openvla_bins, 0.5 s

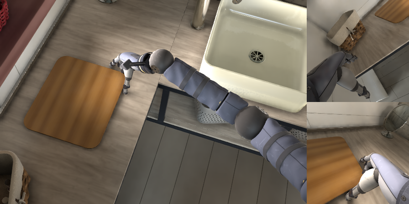R -119 -85 1158, -43 59 68, -45 -79 41, 72, tips 15 -12 123, 16 106 124, 6 44 74, -10 40 66, -22 39 60. L -101 361 804, -6 48 87, 94 32 -11, 96, tips 15 12 123, 21 -106 124, 4 -106 125, -13 -107 122, -28 -104 102. Camera 1821, 6 -48 -87

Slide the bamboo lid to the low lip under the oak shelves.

115 136 121 128 128 128 190 128 128 128 127 128 128 128 128 128 128 128 128 128 128 128 128 128 128 128 128 128 255 128 128 128 128 128 128 128 128 128 128 128 128 128 128 128
